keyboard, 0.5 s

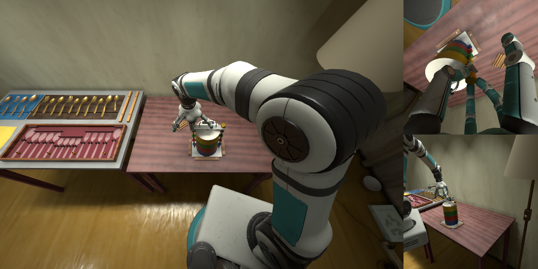R -44 587 445, 5 99 12, -7 -11 99, 19, tips 0 -17 146, 89 -29 145, 11 14 146, -10 14 146, -90 -29 145. Base. Camera 847, 0 84 54, 100 0 0

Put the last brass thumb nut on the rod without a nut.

> f14 x2 thumb 0 -11 6 middle 6 8 5 ring -7 9 6
